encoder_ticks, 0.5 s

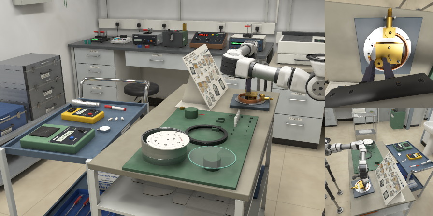R joints 6 96 88 94 83 91 64, 562 -429 73, -1 0 -100, -28 96 1, 22. Torso joints 616. Base. Camera 341 1399 632, 34 -87 -35, -93 -36 -2
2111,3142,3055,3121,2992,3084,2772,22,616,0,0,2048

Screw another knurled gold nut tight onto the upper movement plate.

2111,3125,3040,3123,3011,3102,3505,0,616,0,0,2048
